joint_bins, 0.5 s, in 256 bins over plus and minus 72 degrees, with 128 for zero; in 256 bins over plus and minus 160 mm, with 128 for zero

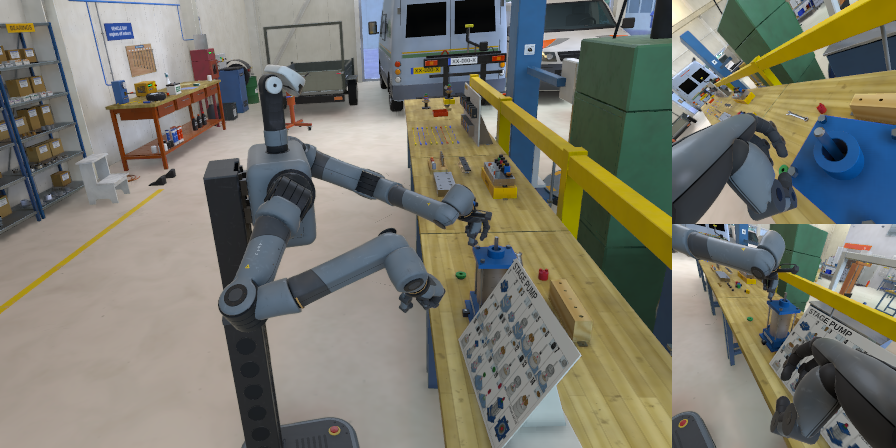R joints -36 48 41 131 100 -81 -12, 330 -383 283, -17 38 -91, 91 42 1, 11, tips 17 28 107, 26 65 108, 6 44 75, -13 40 67. L joints 64 10 -64 70 22 -104 107, 649 -15 243, 5 6 -100, -70 -71 -8, 10, tips 17 -28 108, 26 -64 109, 6 -44 75, -13 -40 67. Torso joints 802. Base. Camera 34 -1383 933, 11 92 -38, 99 -15 -7

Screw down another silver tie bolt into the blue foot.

128 128 128 128 128 128 128 29 128 128 128 128 128 128 128 128 128 128 128 128 127 127 127 125 127 130 129 26 128 128 128 128 128 128 128 128 128 128 128 128 128 128 128 128
